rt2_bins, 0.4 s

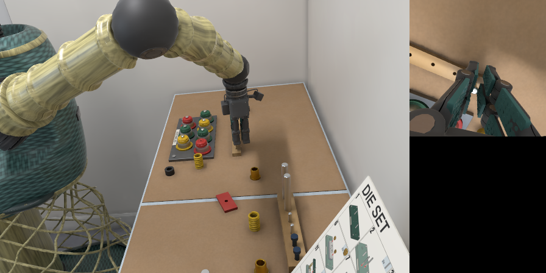R 687 -138 52, 0 0 -100, -10 -99 0, 11. Base. Camera 447 -1187 676, 10 87 -49, 97 -19 -13

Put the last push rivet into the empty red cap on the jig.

0 89 142 153 128 128 128 255 128 128 128
